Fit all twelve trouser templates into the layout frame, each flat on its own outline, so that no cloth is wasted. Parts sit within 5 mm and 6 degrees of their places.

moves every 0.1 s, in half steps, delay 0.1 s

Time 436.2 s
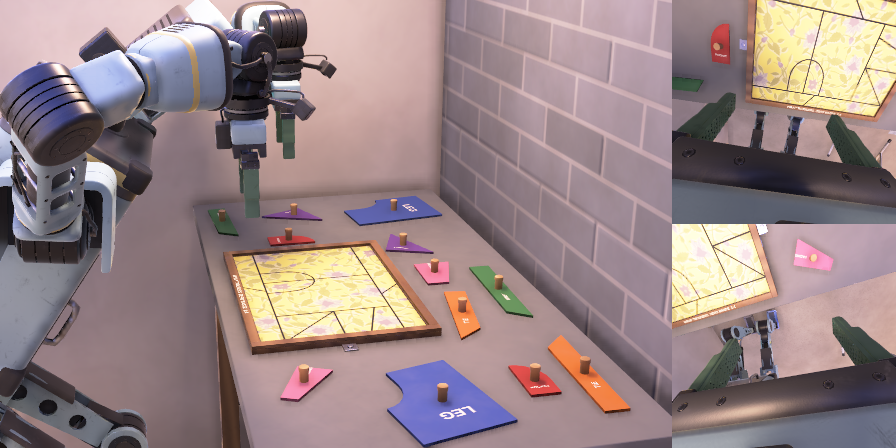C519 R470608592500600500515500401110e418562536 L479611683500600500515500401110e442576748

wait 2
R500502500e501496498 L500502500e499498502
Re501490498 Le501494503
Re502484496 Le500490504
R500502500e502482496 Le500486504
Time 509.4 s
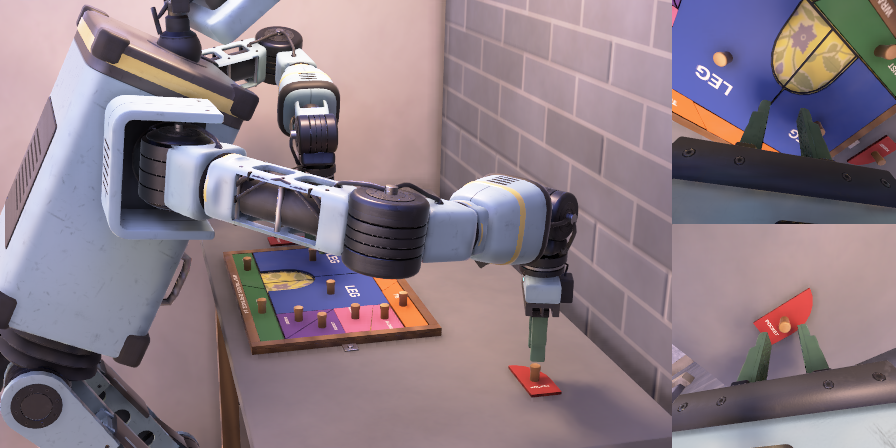C519 R576659572501600501513499599034e517594522 L492656677500600499438501579034e466578750

L468500608
L468500608e394500568
L468500608e390500557
L470500600
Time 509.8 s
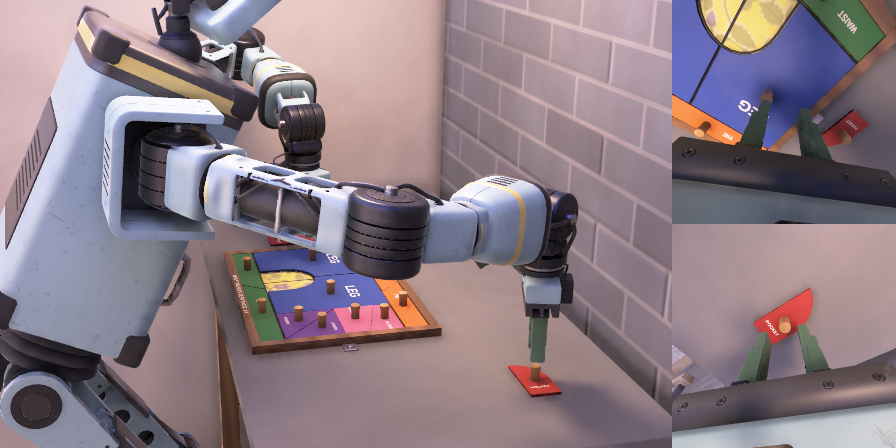C519 R576660572501600501513499599034e517596522 L485656703500600499438501579034e443579765

L473500593
L475506583
L480508572
L484516552
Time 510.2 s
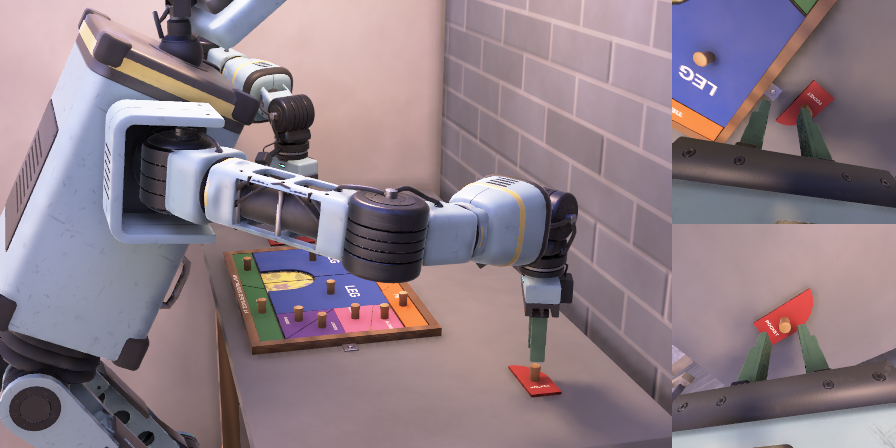C519 R576659572501600501513498599034e517595522 L479657721501600499438501579034e423583771

L489522535
L497516518
L499506506
hold
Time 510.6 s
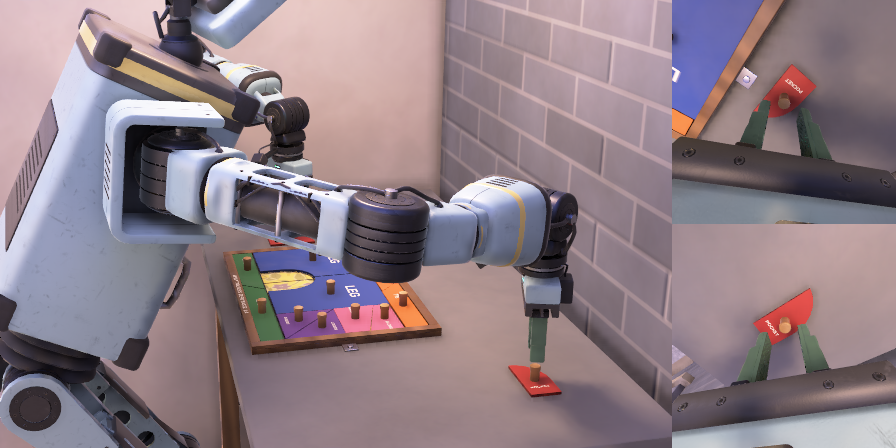C519 R576659572501600501513498599034e517595522 L478660726500600500438501579034e419585772

hold
hold
L499518497
L499536497501500498500e512504498
L501544498
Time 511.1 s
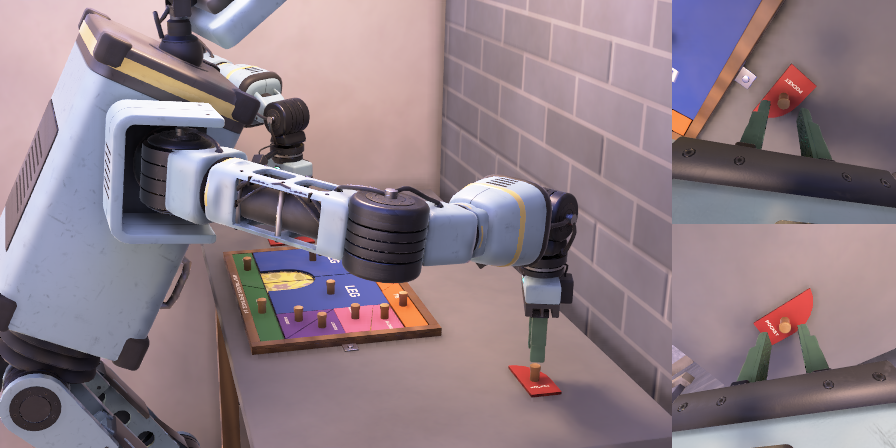C519 R576659572501600501513498599034e517595522 L478662725500600500438500579034e421585772

L501538498
L498524499
hold
hold
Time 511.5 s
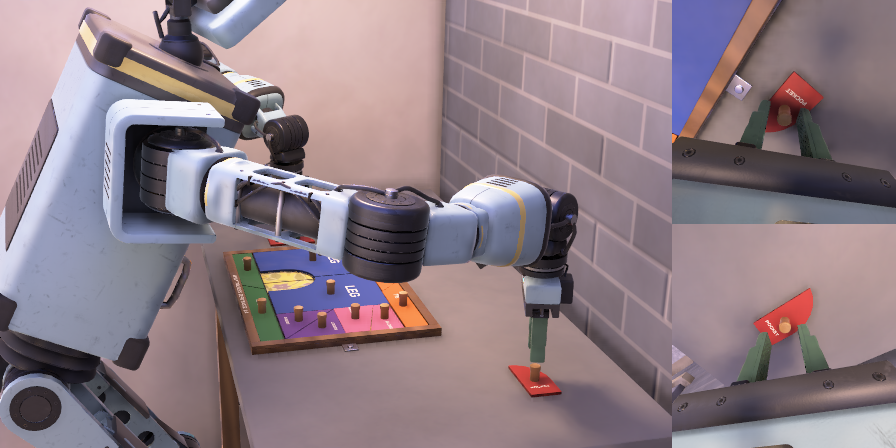C519 R576659572501600501513498599034e517595522 L478669725501600500438501579034e422587772

hold
L500500500500500500466
hold
hold
